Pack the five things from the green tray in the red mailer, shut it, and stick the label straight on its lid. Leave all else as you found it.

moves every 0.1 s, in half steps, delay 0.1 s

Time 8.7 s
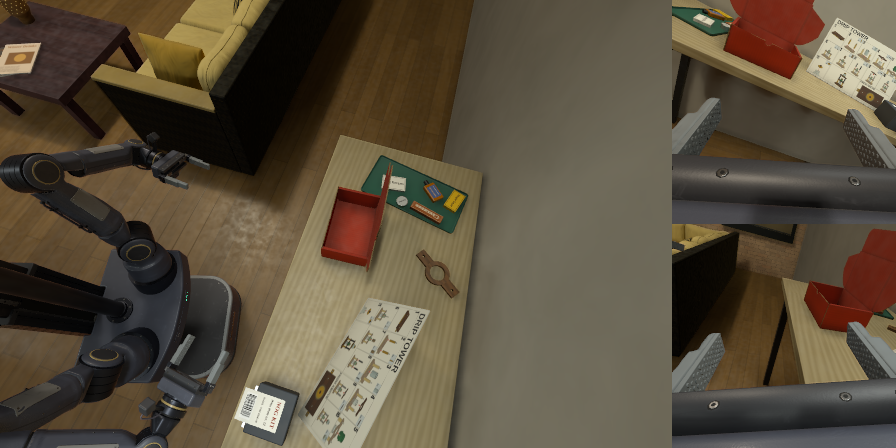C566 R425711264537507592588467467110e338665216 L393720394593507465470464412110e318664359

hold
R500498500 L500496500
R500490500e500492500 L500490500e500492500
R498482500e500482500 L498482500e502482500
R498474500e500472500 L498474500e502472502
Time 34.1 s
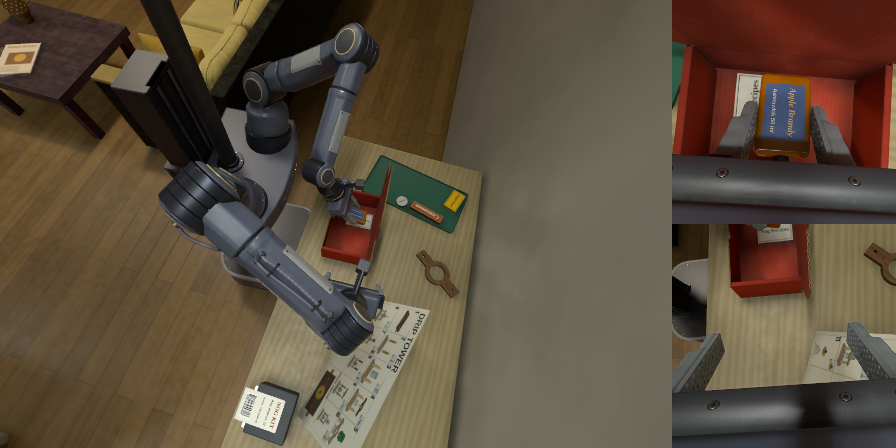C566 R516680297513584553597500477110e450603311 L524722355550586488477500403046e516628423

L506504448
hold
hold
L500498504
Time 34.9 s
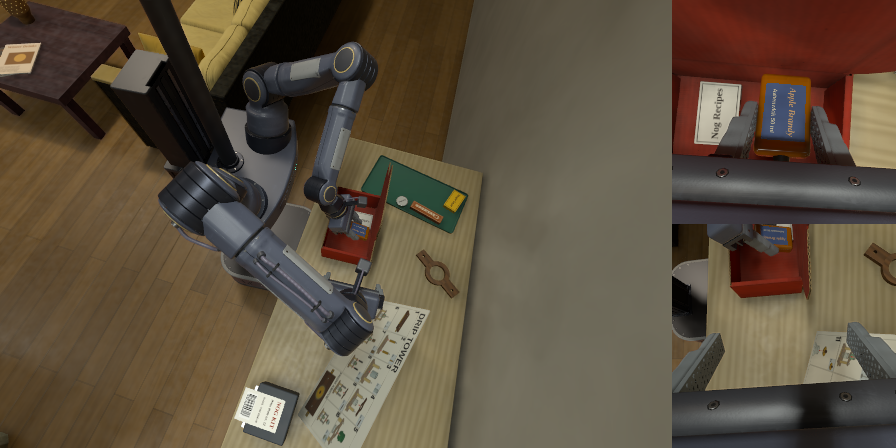C566 R516680297513584553597500477110e450603311 L525724348550586487477499403046e515630418

L506604499
L506602499
L502580500
L498554504500500500510e509544483
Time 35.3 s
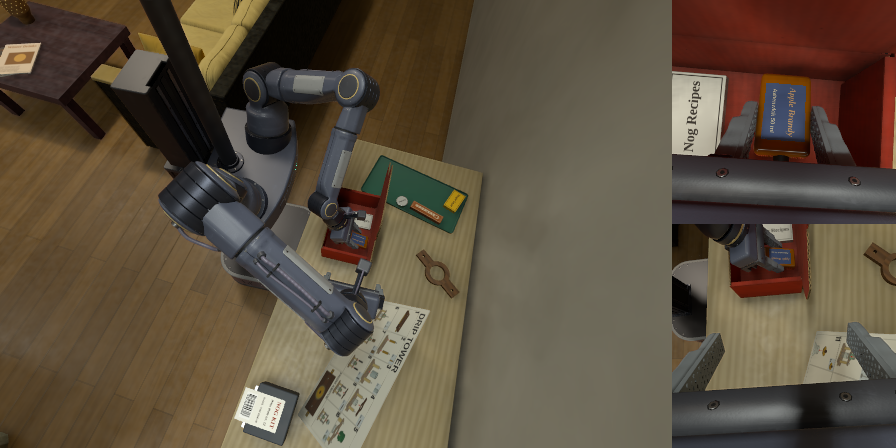C566 R516680297513584553597500477110e450603311 L527745348550586488477500403046e518642411

L496526502500500500509
hold
L498500502
hold
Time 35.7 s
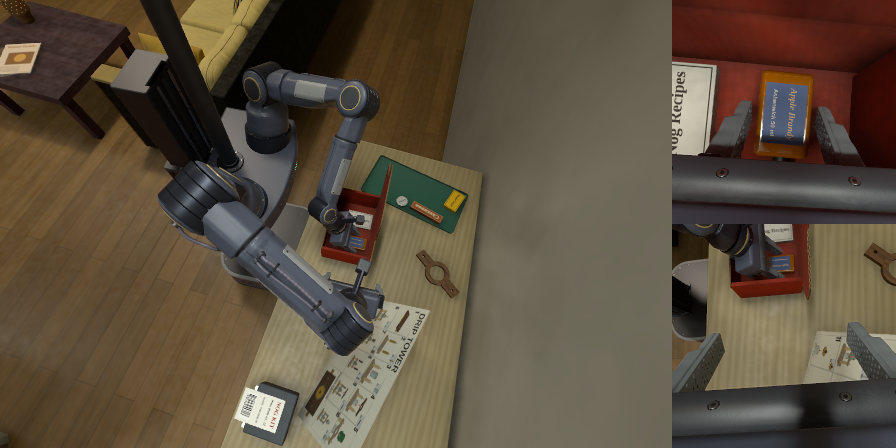C566 R516680297513584553597500477110e450603311 L526750348550586488477500403055e519648409

hold
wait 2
L494454503
L490408505
L489384509
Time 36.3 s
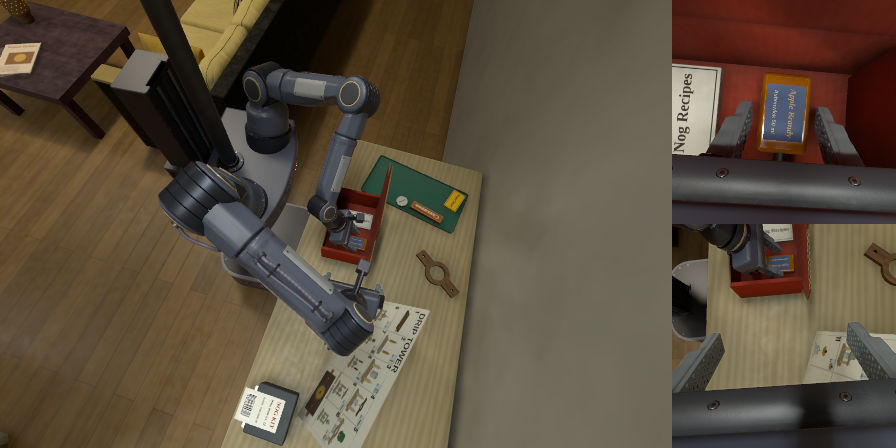C566 R516680297513584553597500477110e450603311 L525741348550586488477500403055e518641412

L491388517500502500536
L501396536498506498500
L509406557498510496500
L518422576499514494500
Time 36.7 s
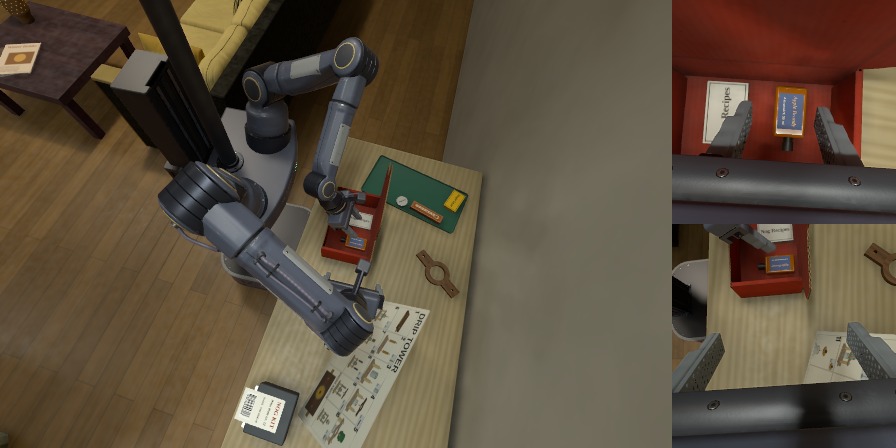C566 R516680297513584553597500477110e450603311 L525721353551585486474499403055e516629421

L523430586497518494500e488444619
L526436593497518494500e479450627
L528440593497518494500
L531440591497518492500
